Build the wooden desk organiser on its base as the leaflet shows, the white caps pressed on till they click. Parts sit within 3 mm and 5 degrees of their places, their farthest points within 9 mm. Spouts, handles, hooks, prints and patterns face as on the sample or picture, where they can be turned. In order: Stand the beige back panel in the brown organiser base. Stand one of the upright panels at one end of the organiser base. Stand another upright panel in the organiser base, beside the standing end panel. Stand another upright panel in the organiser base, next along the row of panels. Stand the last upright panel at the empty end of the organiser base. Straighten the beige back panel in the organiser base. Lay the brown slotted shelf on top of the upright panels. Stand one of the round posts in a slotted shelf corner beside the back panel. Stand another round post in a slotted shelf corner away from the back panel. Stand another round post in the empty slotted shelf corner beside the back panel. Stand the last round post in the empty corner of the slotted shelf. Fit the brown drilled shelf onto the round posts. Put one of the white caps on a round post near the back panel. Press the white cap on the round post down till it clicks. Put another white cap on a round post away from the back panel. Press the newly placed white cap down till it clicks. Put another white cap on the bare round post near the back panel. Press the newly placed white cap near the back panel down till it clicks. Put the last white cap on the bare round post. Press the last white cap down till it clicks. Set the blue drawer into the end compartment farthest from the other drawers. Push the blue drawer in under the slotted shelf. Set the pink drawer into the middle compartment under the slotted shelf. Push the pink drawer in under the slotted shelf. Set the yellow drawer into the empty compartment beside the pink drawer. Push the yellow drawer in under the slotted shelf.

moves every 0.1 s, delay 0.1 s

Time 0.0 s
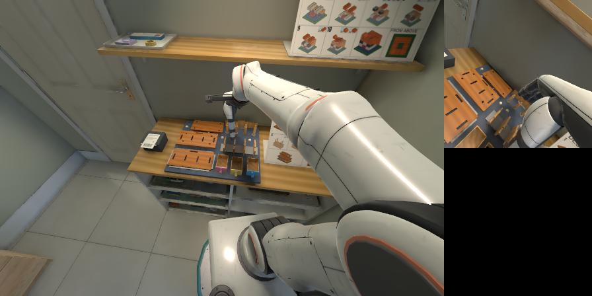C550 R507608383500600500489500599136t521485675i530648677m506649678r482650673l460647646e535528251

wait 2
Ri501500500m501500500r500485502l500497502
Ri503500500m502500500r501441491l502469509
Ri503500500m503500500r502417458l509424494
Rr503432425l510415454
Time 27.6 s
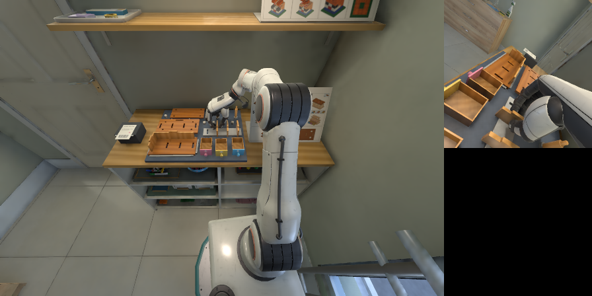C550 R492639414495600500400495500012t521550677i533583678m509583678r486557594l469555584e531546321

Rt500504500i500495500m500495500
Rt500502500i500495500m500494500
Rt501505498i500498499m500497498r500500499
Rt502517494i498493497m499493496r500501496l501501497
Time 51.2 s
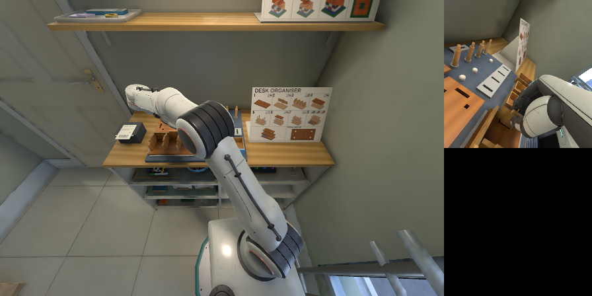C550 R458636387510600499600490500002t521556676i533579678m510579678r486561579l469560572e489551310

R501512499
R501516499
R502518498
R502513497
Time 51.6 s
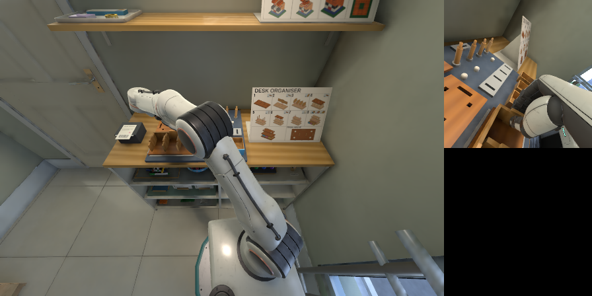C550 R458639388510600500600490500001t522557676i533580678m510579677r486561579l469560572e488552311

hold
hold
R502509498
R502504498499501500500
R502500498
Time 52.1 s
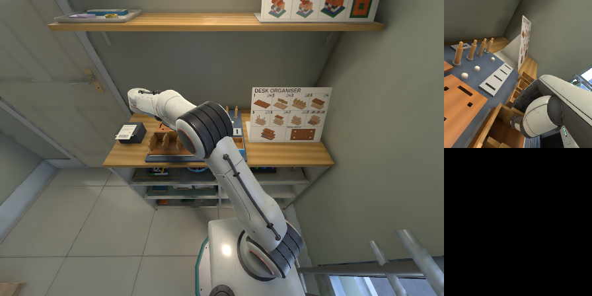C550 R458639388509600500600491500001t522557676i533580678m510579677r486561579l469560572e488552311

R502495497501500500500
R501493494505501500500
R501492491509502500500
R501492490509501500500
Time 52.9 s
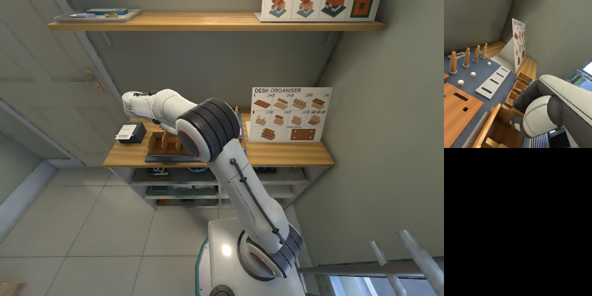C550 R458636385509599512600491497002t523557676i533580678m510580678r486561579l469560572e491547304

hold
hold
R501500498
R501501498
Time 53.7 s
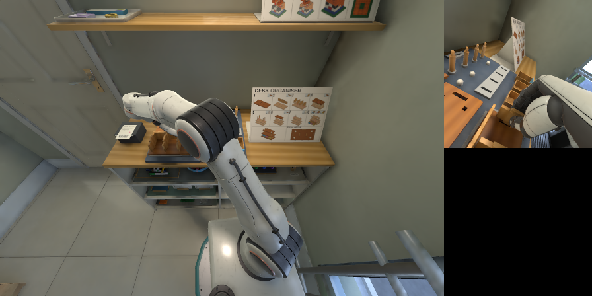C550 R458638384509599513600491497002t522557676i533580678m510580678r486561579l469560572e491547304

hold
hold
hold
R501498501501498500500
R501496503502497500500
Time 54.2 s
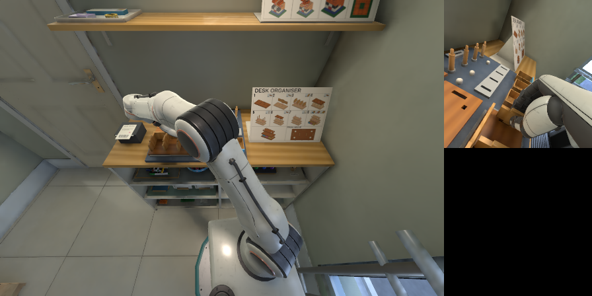C550 R458638384509599512600491497002t522557676i533580678m510580678r486561579l469560572e491547305

R501497504
R501499505
R502500504
hold
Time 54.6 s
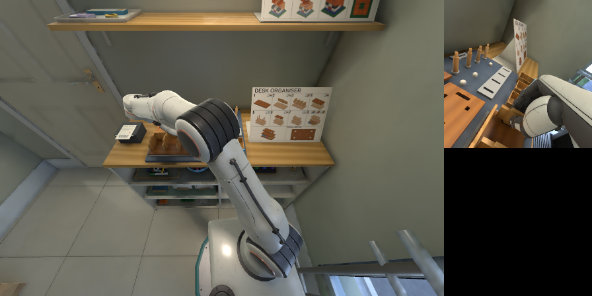C550 R458638386509599514600491499002t522557676i533580678m510580678r486561579l469560572e491547305

hold
hold
R500501499
R500504499
R501508499
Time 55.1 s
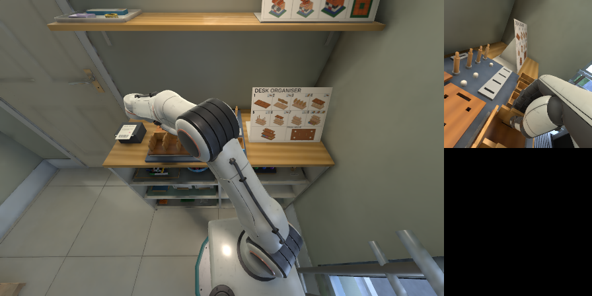C550 R458638386509599514600491499002t522557676i533580678m510580678r486561579l469560572e491547305

R501510499
R501512499
R501513499
R501511499
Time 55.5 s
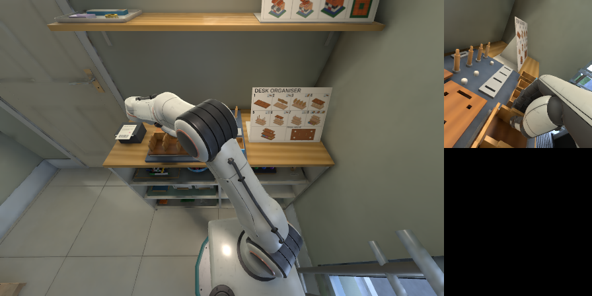C550 R458641386509598515600491499001t522557676i533580678m510580677r486561579l469560572e490548306

hold
hold
R502505500
R502501500t502522492i498489496m499489496
R501500500t500508498i499496499m499496499
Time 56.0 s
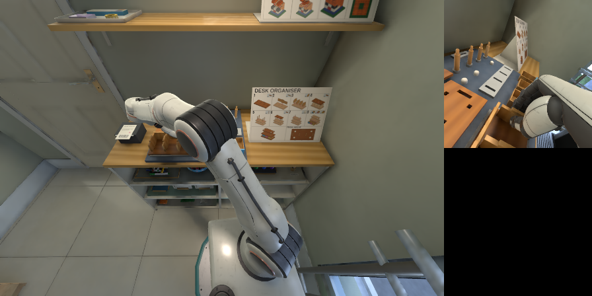C550 R458641387509598515600491499001t523557676i533580678m510580677r486561579l469560572e490548306

Rt500499500i500501500m500500499
Ri500501500m500501500
Rt500499499i500502499m500502499
Rt500498500i500502500m500502500
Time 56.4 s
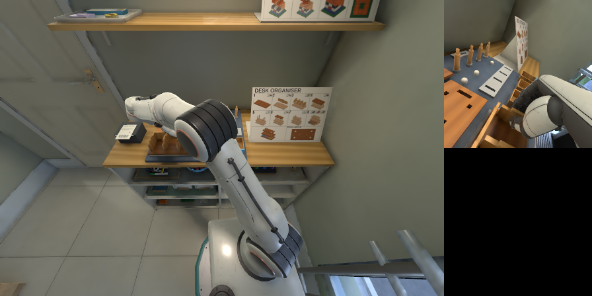C550 R458641386509599514600491499005t522555677i534582678m510581678r486561579l469560572e490548305

Rt500497500i500504500m500504500
Rt500497500i500503500m500503500
Rt500497500i500501500m500501500r500498503l501498503
Rt500497500i500499500r500499505l500498504
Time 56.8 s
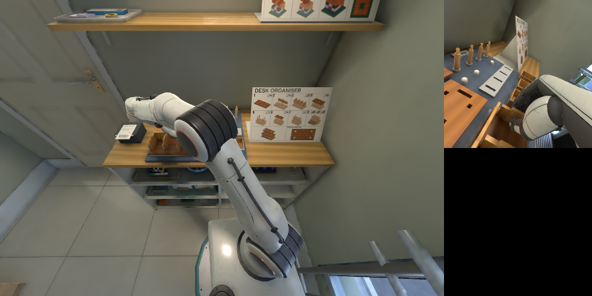C550 R458641386509599514600491499012t522552676i534585678m510585678r486561579l469560572e490548305

R501497499t499495500i500502500m499502500r500496507l501497508
R501491499i500502500r500498508l500499505
R501483499r500500505l500501504
R501475499500499500500r500501505l501500502
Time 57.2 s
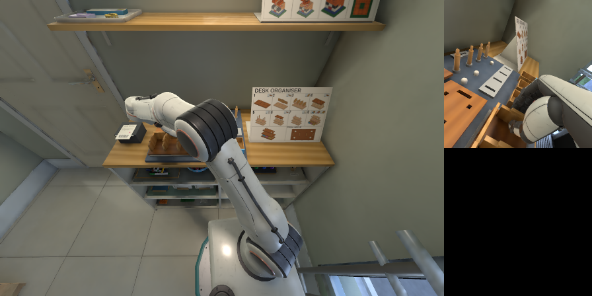C550 R458640386509599514600491499018t521547676i534587678m509587678r486557588l469556580e490547305

R500472500500498500500r500500503l501500502
R496477502499491499500r500500503
R491485504498482499500r500499502l500499502
R486492506498475499500
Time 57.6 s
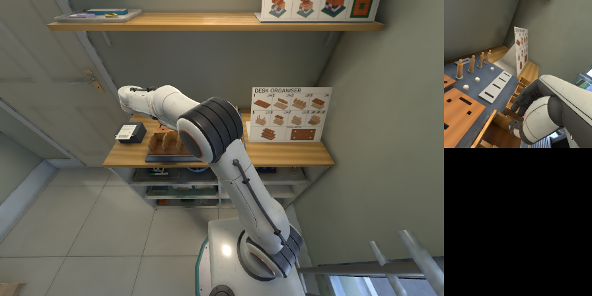C550 R457629387509599514599491506019t521546676i534587678m509587678r486558592l469557582e492545303

R484495508498471499500
R483497508498469498500l501499501
R483497508499469498500
R483497508499469499500
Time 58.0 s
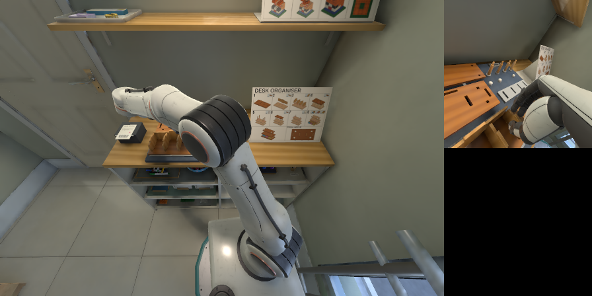C550 R450627391506599513588489546019t521546676i534587678m509587678r486557594l469556584e495541297

R483497508499469499500
R483496508500469498500
R483497508500468498500
R483497508500469499500
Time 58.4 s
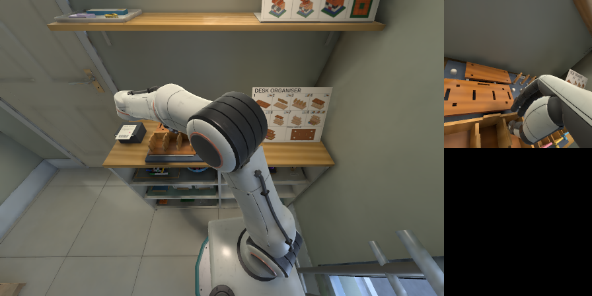C550 R441626395504599513557488581019t521546676i534587678m509587678r486557594l470555585e500537293

R483497508500469499500
R485498507501472499500
R487501506501476500500
R492505503501484500500
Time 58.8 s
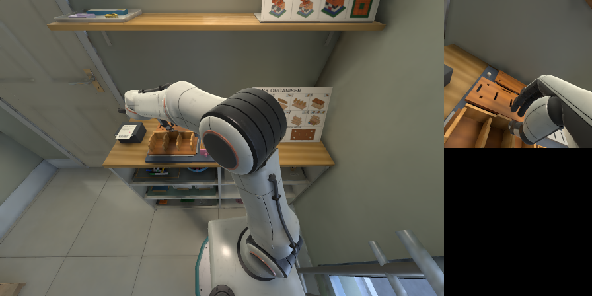C550 R434626398502599513515487598019t521546676i534587678m509587678r486557594l470555585e505534291

R498508501501493501500
R501506500
hold
R501499499
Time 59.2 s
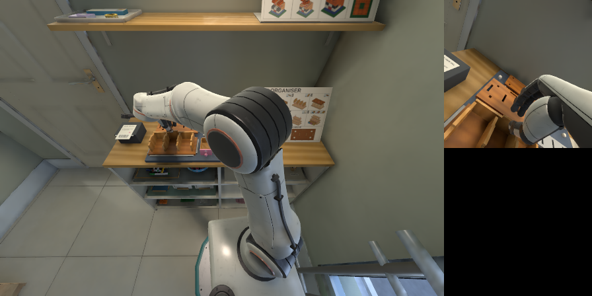C550 R431629400500599514500486599019t521546676i534587678m509587678r486557594l470555585e507534291

hold
hold
hold
R501505501
R500511502500501500500
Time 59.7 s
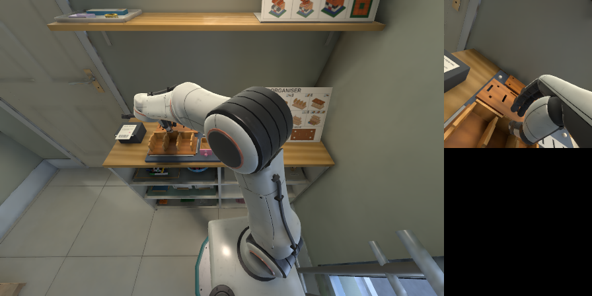C550 R431629400500599514500486599019t521546676i534587678m509587678r486557594l470555585e507534290

R500515501
R501514500
R502514499
R501512499
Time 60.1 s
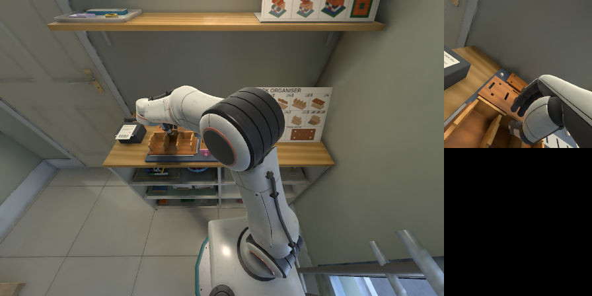C550 R431635400500599514501486599019t521546676i534587678m509587678r486557594l470555585e505535293

R501506499
hold
hold
Rt500501500i500497500m500498500
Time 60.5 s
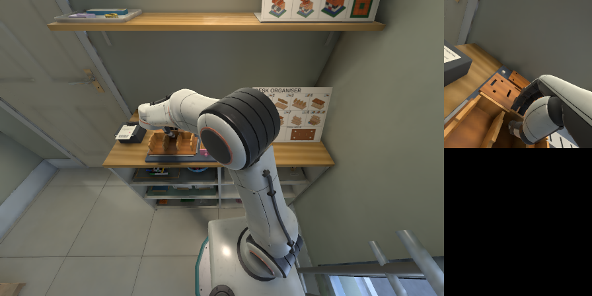C550 R431638400500599514501486599019t521546676i534587678m509587678r486557594l470555585e504536293

Rt500504500i500495500m500496500
Ri500495500m500496500
Rt500503500i500495500m500496500
Rt500503500i500495500m500496500
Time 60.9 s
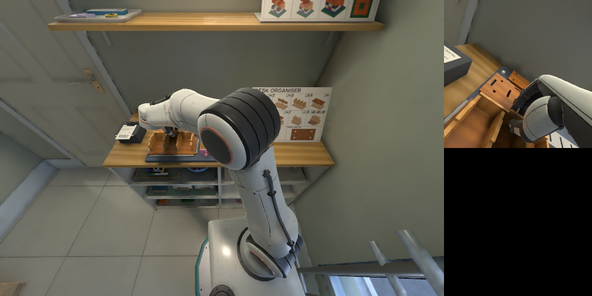C550 R431638400500599514501486599011t521550676i534582678m509583678r486557594l470555585e504536293

Rt500503500i500495500m500496500
Rt500503500i500499499m500496500
Rt500503500i500500499m500495500
Rt500499500i500498500m501500500
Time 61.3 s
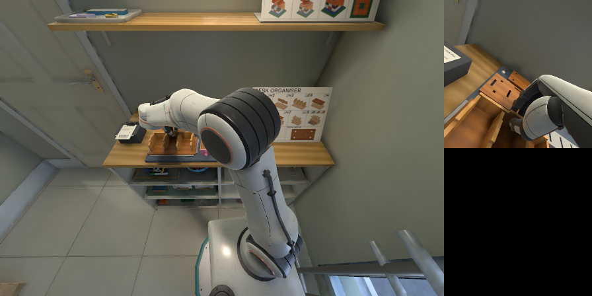C550 R431638400500599514501486599005t522552676i534579678m509579678r486557594l470555585e504536293

Rt501510497i499492498m500496497r500501498l500501498
Rt502521493i497487496m499491495r500500496l501500496
Rt503528489i496485494m499487493r500500496l501501496
Rm499488494r500500496l501501496
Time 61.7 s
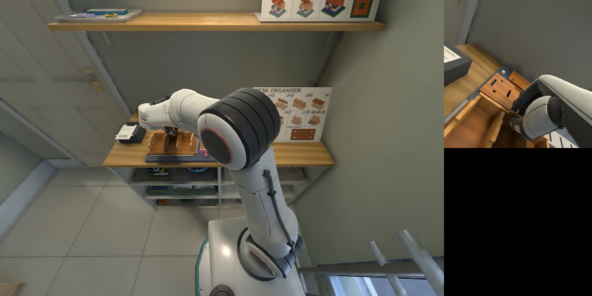C550 R431638400500599514501486599002t521554676i534577678m509578677r486557591l470556582e504536293

R501499499t503528489i497485494m499487494r500500496l501501496
Rt503527489r500500496
R501500498r500501496l500501497
R501501497r500501496l500501497
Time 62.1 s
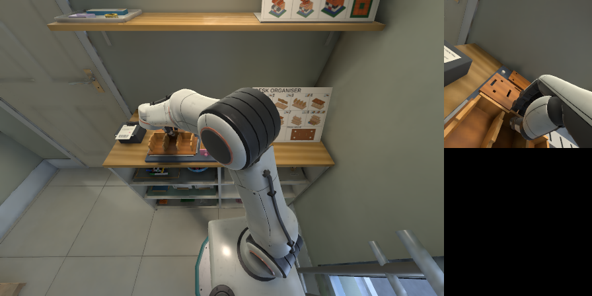C550 R431638400500599514501486599001t521555676i534577678m509577677r486557586l470557577e504536293

R501501497
Rt502521493i497489496m499490496r500500498l500500498
R501501498t501507498i499496499m500497499r500500501l500500501
Rt500499500i500501500m500501500r500500502
Rt500499500i500501500
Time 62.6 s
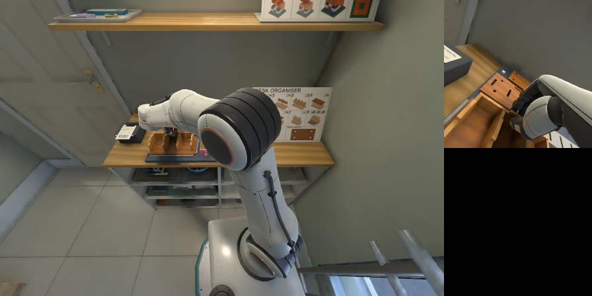C550 R431638400500599514501486599002t521554676i534578678m510578678r487557583l470558575e504535293

Rt500498500i500501500m500501500
Rt500498500i500502500m500502500
Rt500494499i500507499m500506499r500500502l500499502
Rt500494500i500509499m500508499r500499503l501498504
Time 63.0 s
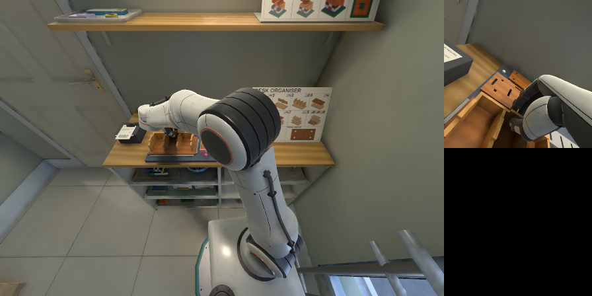C550 R431639399500599514501486599008t521552676i534580679m510581678r487558585l470558576e504535293

Ri500507499m500506500r500498504l501497504
Rt500498501i500502500r499500503l501498504
R501498499m499500501r499500503
R501494499r500500503l500500502
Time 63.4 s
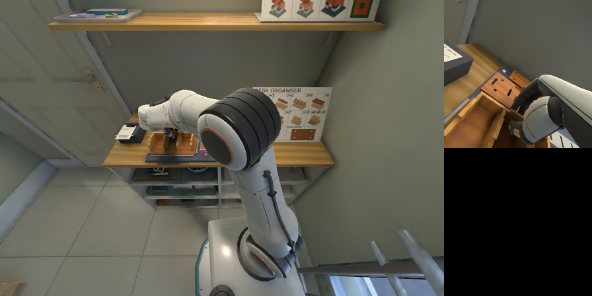C550 R431639399500599514501486599020t521546676i534588678m509588677r486556589l470554581e504535293

R501488500r500500503l500500502
R501482500
R501479500r500501502l500501502
R501481500
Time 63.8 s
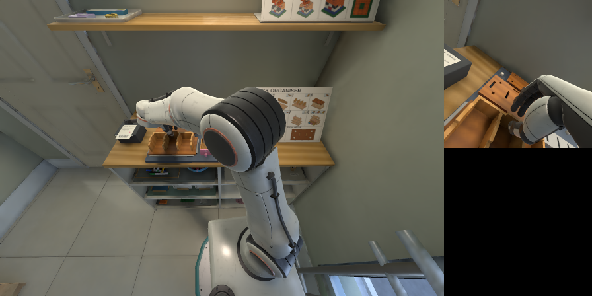C550 R431633399500599514501486599020t521546677i534587678m509587678r486556593l470554583e505535292

R501486499
R501492499
hold
hold
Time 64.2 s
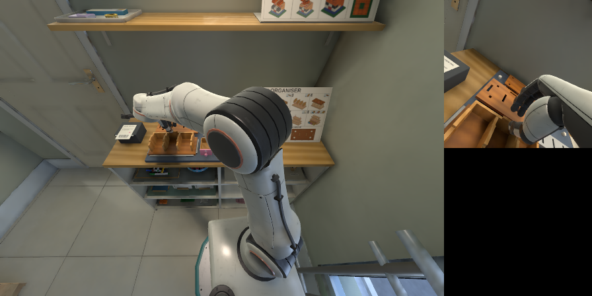C550 R431629399500599514501486599020t521546677i534587678m509587678r486557594l470555585e507534291

hold
R501494502t500497500i500503500m500503500
R501491506499500500500t500491500i500509500m500509500
R501492513497500500500t500486500i500514500m500514500
R501497519497500500500t500483500i500516500m500516500
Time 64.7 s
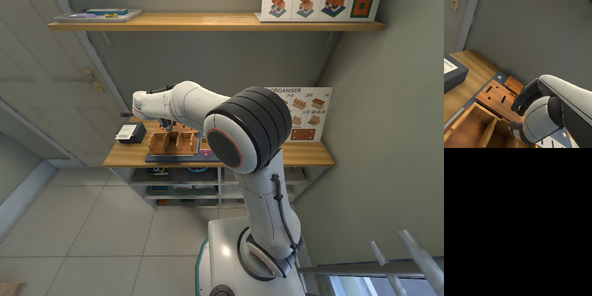C550 R431627401500599513501487599027t521542677i534591678m509591678r486557594l470555585e506534291

R501500522497500500500t500483500i500517500m500517500
R501502522497500501500t500483500i500517500m500517500
R501503522497499501500t500483500i500517500m500517500
R501503522497500500500t500482500i500517500m500517500
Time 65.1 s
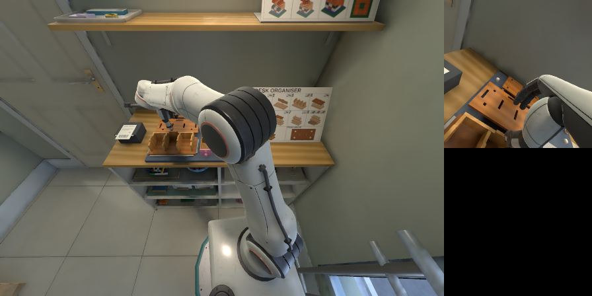C550 R431627410500600508501492600070t521521677i534613678m509613678r486557594l470555585e503537298

R501505521497500500500t500482500i500517500m500517500
R501507519498500501500
R501508516498500501500
R501508512
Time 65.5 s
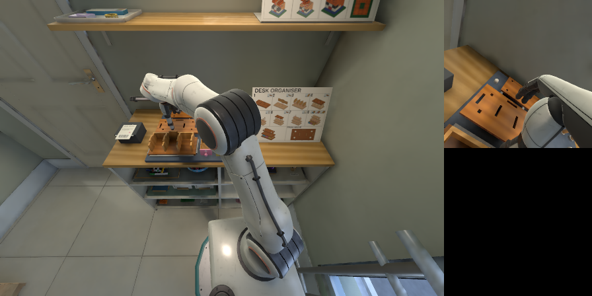C550 R431630419500600502500498600114t521499677i534634678m509634678r486557594l470555585e500543306

R501509508500500500500
R501509505500500500500
R501509504
R501510502
